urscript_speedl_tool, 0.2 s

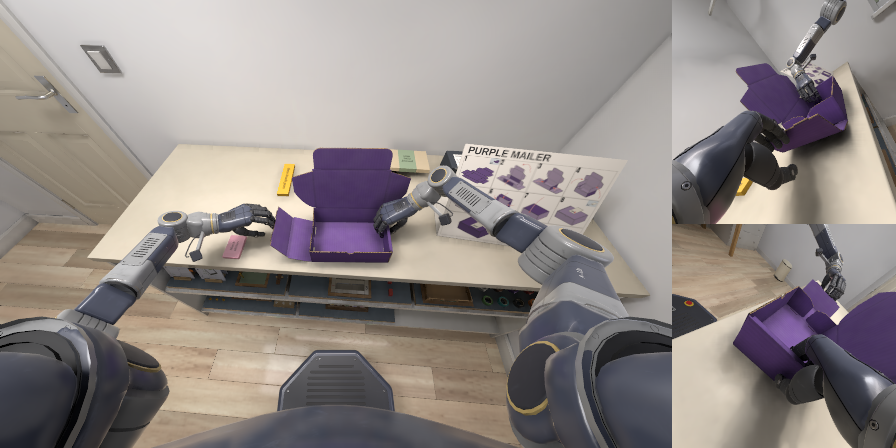R 170 625 417, -9 100 -2, -98 -9 -17, 3, tips 18 44 121, 22 63 126, 5 61 126, -12 59 121, -27 60 109. L -220 585 403, 57 80 20, -75 60 -27, 34, tips 15 -23 124, 21 -71 126, 4 -71 125, -12 -72 122, -28 -74 109. Base. Head 0 54. Camera 654, 0 81 59, 100 0 0

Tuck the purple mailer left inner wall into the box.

speedl(in_tool([0.000, 0.000, 0.000, 0.00, 0.00, 0.00]), a=5) # right
rq_move(255) # right
set_thumb([0.000, 0.000, 0.000]) # right
set_index([0.000, 0.000, 0.000]) # right
set_middle([0.000, 0.000, 0.000]) # right
set_ring([0.000, 0.000, 0.000]) # right
set_little([0.000, 0.000, 0.000]) # right
speedl(in_tool([0.028, -0.106, -0.004, 0.18, 0.02, 0.01]), a=5) # left
rq_move(140) # left
set_thumb([0.000, 0.012, 0.000]) # left
set_index([0.000, -0.023, 0.000]) # left
set_middle([0.000, -0.007, 0.000]) # left
set_ring([0.000, -0.013, 0.000]) # left
set_little([0.000, -0.013, 0.000]) # left
set_base([0.000, 0.000, 0.00])
set_head([0.00, 0.00])
